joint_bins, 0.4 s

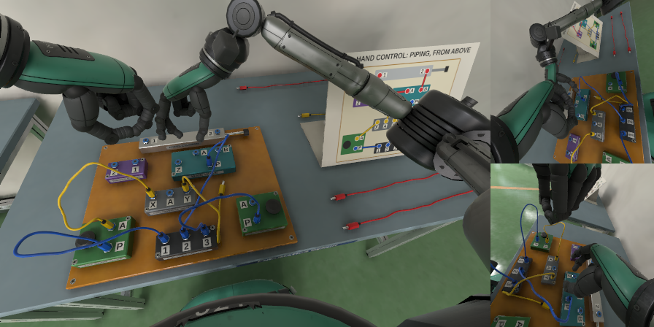R joints 70 31 -59 100 93 -75 -8, 421 32 1010, -28 9 -95, 27 96 1, 43, tips 15 25 125, 21 97 126, 6 68 126, -10 40 66, -22 39 59. L joints 86 65 -59 137 92 -73 18, 351 95 1092, 0 0 -100, -58 82 1, 0, tips 17 -42 105, 19 -52 109, 7 -45 63, -10 -43 56, -22 -42 51. Torso joints 271. Base. Head -11 49. Camera 117 -15 1315, 57 -13 -81, -20 -98 2

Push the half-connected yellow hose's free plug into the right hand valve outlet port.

131 127 130 129 130 125 131 115 128 128 128 128 129 128 128 128 128 128 128 128 128 128 128 128 129 129 128 129 128 127 0 128 128 128 128 128 128 128 128 128 128 128 128 128 128 128 128 128 128 128 128 128
